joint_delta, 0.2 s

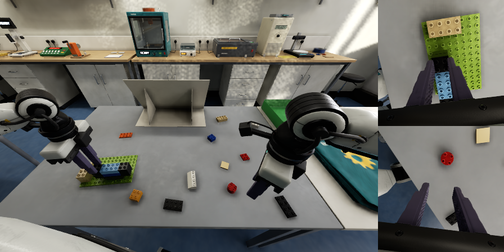R joints 89 38 -82 121 -88 96 16, 361 -121 117, 1 0 -100, 93 -37 1, 45. L joints 125 100 -121 128 -93 96 -39, 295 421 85, 0 0 -100, 93 36 0, 25. Torso joints 299. Base. Head 16 41. Camera 150 22 496, 72 21 -66, 27 -96 0

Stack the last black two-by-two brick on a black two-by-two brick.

R500499500499501500500500 L496501495499496493499475 B500500500 E500500
